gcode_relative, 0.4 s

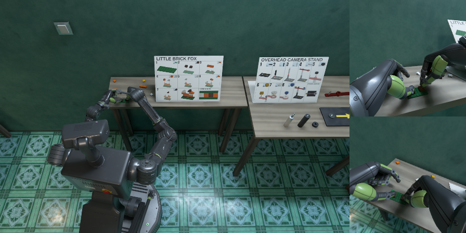R 557 59 804, -6 37 -93, 97 22 2, 0, tips 19 50 122, 16 59 127, 6 44 70, -10 41 62, -22 39 56. L 559 109 815, 54 -56 -62, -83 -28 -48, 14, tips 15 -27 124, 15 -69 126, 6 -43 74, -10 -40 66, -21 -39 59. Base. Camera -354 -431 2108, 54 10 -84, 19 -98 0

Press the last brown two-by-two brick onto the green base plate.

T1 G91 G1 X0.4 Y1.1 Z-0.7 A-1.0 B3.9 C0.0 S0.0
T2 G91 G1 X0.0 Y0.0 Z0.0 A0.0 B0.0 C0.0 S22.2
